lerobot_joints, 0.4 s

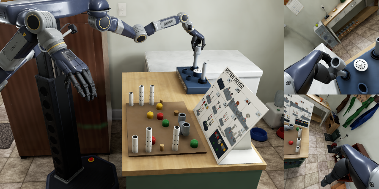R joints 70 79 -47 103 71 -100 19, 464 -361 371, 0 0 -100, 100 0 0, 96, tips 15 -12 123, 21 106 124, 4 106 125, -13 107 122, -28 104 102. L joints 68 70 -34 40 41 -68 -13, 481 725 204, 0 0 -100, -83 -56 0, 25, tips 15 -26 124, 23 -66 125, 7 -66 125, -10 -43 56, -22 -42 51. Torso joints 701. Base. Camera 1016 -884 756, -45 75 -48, 86 52 1
{"right_j1.pos": 70.4, "right_j2.pos": 78.7, "right_j3.pos": -47.0, "right_j4.pos": 102.6, "right_j5.pos": 70.7, "right_j6.pos": -99.6, "right_j7.pos": 18.8, "right_grip.pos": 100, "right_thumb_x.pos": 15.0, "right_thumb_y.pos": -12.0, "right_thumb_z.pos": 123.1, "right_index_x.pos": 21.1, "right_index_y.pos": 105.7, "right_index_z.pos": 124.2, "right_middle_x.pos": 4.0, "right_middle_y.pos": 106.3, "right_middle_z.pos": 125.3, "right_ring_x.pos": -12.5, "right_ring_y.pos": 106.7, "right_ring_z.pos": 121.6, "right_little_x.pos": -28.1, "right_little_y.pos": 104.4, "right_little_z.pos": 102.2, "left_j1.pos": 68.5, "left_j2.pos": 70.2, "left_j3.pos": -34.1, "left_j4.pos": 40.2, "left_j5.pos": 40.8, "left_j6.pos": -67.8, "left_j7.pos": -12.8, "left_grip.pos": 26, "left_thumb_x.pos": 15.2, "left_thumb_y.pos": -26.3, "left_thumb_z.pos": 124.2, "left_index_x.pos": 23.2, "left_index_y.pos": -65.9, "left_index_z.pos": 125.3, "left_middle_x.pos": 6.5, "left_middle_y.pos": -66.2, "left_middle_z.pos": 124.9, "left_ring_x.pos": -9.9, "left_ring_y.pos": -42.8, "left_ring_z.pos": 56.0, "left_little_x.pos": -21.9, "left_little_y.pos": -42.1, "left_little_z.pos": 50.6, "t1.pos": 700.9, "forward.pos": 0.0, "left.pos": 0.0, "turn_left.pos": 0.0}

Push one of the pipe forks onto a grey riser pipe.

{"right_j1.pos": 70.4, "right_j2.pos": 78.7, "right_j3.pos": -47.0, "right_j4.pos": 102.6, "right_j5.pos": 70.7, "right_j6.pos": -99.6, "right_j7.pos": 18.8, "right_grip.pos": 100, "right_thumb_x.pos": 14.9, "right_thumb_y.pos": -12.0, "right_thumb_z.pos": 123.1, "right_index_x.pos": 21.1, "right_index_y.pos": 105.6, "right_index_z.pos": 124.3, "right_middle_x.pos": 3.9, "right_middle_y.pos": 106.3, "right_middle_z.pos": 125.3, "right_ring_x.pos": -12.6, "right_ring_y.pos": 106.7, "right_ring_z.pos": 121.6, "right_little_x.pos": -28.2, "right_little_y.pos": 104.3, "right_little_z.pos": 102.2, "left_j1.pos": 68.5, "left_j2.pos": 70.3, "left_j3.pos": -34.1, "left_j4.pos": 40.2, "left_j5.pos": 40.8, "left_j6.pos": -68.0, "left_j7.pos": -12.8, "left_grip.pos": 34, "left_thumb_x.pos": 15.0, "left_thumb_y.pos": -21.6, "left_thumb_z.pos": 124.2, "left_index_x.pos": 23.4, "left_index_y.pos": -70.6, "left_index_z.pos": 125.4, "left_middle_x.pos": 6.5, "left_middle_y.pos": -70.8, "left_middle_z.pos": 125.1, "left_ring_x.pos": -10.0, "left_ring_y.pos": -42.6, "left_ring_z.pos": 55.9, "left_little_x.pos": -21.4, "left_little_y.pos": -41.7, "left_little_z.pos": 50.8, "t1.pos": 700.9, "forward.pos": 0.0, "left.pos": 0.0, "turn_left.pos": 0.0}
